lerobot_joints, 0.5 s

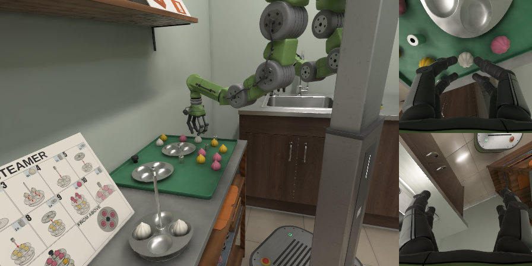R joints 24 -32 91 60 105 164 -8, 410 -342 212, 0 0 -100, 0 100 0, 126, tips 18 -74 147, 18 74 147, -18 74 147, -18 -74 147. L joints -4 8 40 53 136 126 -38, 559 162 68, 0 0 -100, 100 3 0, 29, tips 19 23 146, 18 -23 147, -18 -22 146, -18 22 146. Torso joints 764. Base. Camera -345 974 490, 70 -63 -33, -69 -73 -5
{"right_j1.pos": 23.9, "right_j2.pos": -32.4, "right_j3.pos": 91.0, "right_j4.pos": 59.6, "right_j5.pos": 105.5, "right_j6.pos": 164.3, "right_j7.pos": -8.4, "right_grip.pos": 100, "right_thumb_x.pos": 18.4, "right_thumb_y.pos": -73.8, "right_thumb_z.pos": 146.7, "right_index_x.pos": 18.4, "right_index_y.pos": 73.7, "right_index_z.pos": 146.7, "right_middle_x.pos": -18.4, "right_middle_y.pos": 73.7, "right_middle_z.pos": 146.7, "right_ring_x.pos": -18.4, "right_ring_y.pos": -73.6, "right_ring_z.pos": 146.7, "left_j1.pos": -4.3, "left_j2.pos": 7.5, "left_j3.pos": 40.2, "left_j4.pos": 53.2, "left_j5.pos": 135.7, "left_j6.pos": 125.6, "left_j7.pos": -38.4, "left_grip.pos": 23, "left_thumb_x.pos": 18.8, "left_thumb_y.pos": 22.5, "left_thumb_z.pos": 146.4, "left_index_x.pos": 18.4, "left_index_y.pos": -22.8, "left_index_z.pos": 146.6, "left_middle_x.pos": -18.4, "left_middle_y.pos": -22.5, "left_middle_z.pos": 146.4, "left_ring_x.pos": -18.4, "left_ring_y.pos": 22.3, "left_ring_z.pos": 146.2, "t1.pos": 764.2, "forward.pos": 0.0, "left.pos": 0.0, "turn_left.pos": 0.0}

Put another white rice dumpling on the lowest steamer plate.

{"right_j1.pos": 23.8, "right_j2.pos": -32.9, "right_j3.pos": 93.4, "right_j4.pos": 57.9, "right_j5.pos": 104.7, "right_j6.pos": 165.1, "right_j7.pos": -9.1, "right_grip.pos": 100, "right_thumb_x.pos": 18.4, "right_thumb_y.pos": -73.8, "right_thumb_z.pos": 146.7, "right_index_x.pos": 18.4, "right_index_y.pos": 73.6, "right_index_z.pos": 146.7, "right_middle_x.pos": -18.4, "right_middle_y.pos": 73.6, "right_middle_z.pos": 146.7, "right_ring_x.pos": -18.4, "right_ring_y.pos": -73.6, "right_ring_z.pos": 146.7, "left_j1.pos": -4.1, "left_j2.pos": 8.0, "left_j3.pos": 39.1, "left_j4.pos": 54.2, "left_j5.pos": 135.3, "left_j6.pos": 126.1, "left_j7.pos": -38.9, "left_grip.pos": 27, "left_thumb_x.pos": 18.8, "left_thumb_y.pos": 25.5, "left_thumb_z.pos": 146.4, "left_index_x.pos": 18.4, "left_index_y.pos": -24.8, "left_index_z.pos": 146.6, "left_middle_x.pos": -18.4, "left_middle_y.pos": -25.5, "left_middle_z.pos": 146.4, "left_ring_x.pos": -18.4, "left_ring_y.pos": 25.3, "left_ring_z.pos": 146.2, "t1.pos": 757.3, "forward.pos": -0.1, "left.pos": 0.0, "turn_left.pos": 0.0}
